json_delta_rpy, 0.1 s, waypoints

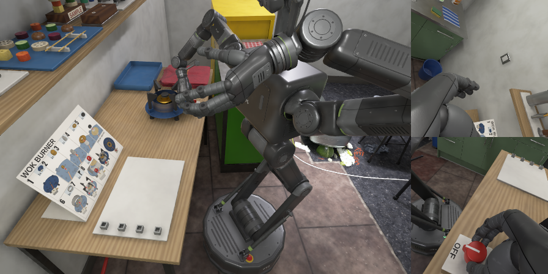R 100 -535 96, -29 16 -94, 49 87 0, 27, tips 15 25 124, 24 67 126, 6 68 125, -10 42 56, -22 42 51. L 378 215 684, 68 -72 -16, -63 -68 37, 96, tips 15 12 123, 21 -106 124, 4 -106 125, -13 -107 122, -28 -104 102. Base. Camera 527 593 901, -30 -67 -68, -91 42 -1

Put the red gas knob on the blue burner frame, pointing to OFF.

{"right": {"position": {"x": -1.0, "y": 0.0, "z": -4.4}, "rotation": {"roll": -0.1, "pitch": 0.2, "yaw": 0.1}, "grip": 0.14, "thumb": {"thumb_x": 3.4, "thumb_y": 32.3, "thumb_z": -12.0}, "index": {"index_x": -2.6, "index_y": -17.9, "index_z": -5.5}, "middle": {"middle_x": -0.3, "middle_y": -16.0, "middle_z": -6.5}, "ring": {"ring_x": -0.1, "ring_y": 0.2, "ring_z": -0.2}, "little": {"little_x": 0.4, "little_y": 0.0, "little_z": -0.1}}, "left": {"position": {"x": -0.4, "y": 0.1, "z": 0.1}, "rotation": {"roll": -0.1, "pitch": 0.1, "yaw": 0.2}}, "base": {"forward": -0.6, "left": 0.1, "turn_left": 0.0}}
